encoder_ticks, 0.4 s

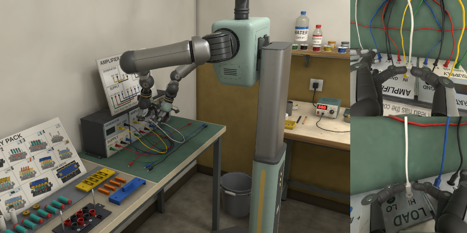R joints 71 35 -112 75 -34 -5 41, 609 -185 39, 24 25 -94, 1 97 26, 13, tips 0 -16 129, 23 102 129, 0 15 131, -23 103 129. L joints 81 26 -103 94 -59 -18 60, 562 55 164, 22 -16 -96, 11 98 -14, 5, tips 0 13 128, 23 -77 145, 0 -10 131, -23 -77 145. Torso joints 930. Base. Camera -407 1434 815, 46 -81 -36, -88 -48 -3
2861,2442,771,2901,1660,1992,2520,13,0,-16,129,23,102,129,0,15,131,-23,103,129,2972,2340,874,3119,1373,1848,2726,5,0,13,128,23,-77,145,0,-10,131,-23,-77,145,930,0,0,2048

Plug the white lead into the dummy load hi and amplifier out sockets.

2870,2454,753,2947,1667,1963,2562,3,0,-11,129,23,102,129,0,9,131,-23,102,129,2972,2340,874,3118,1374,1849,2725,0,0,4,123,23,-77,145,0,5,121,-23,-78,145,930,0,0,2048
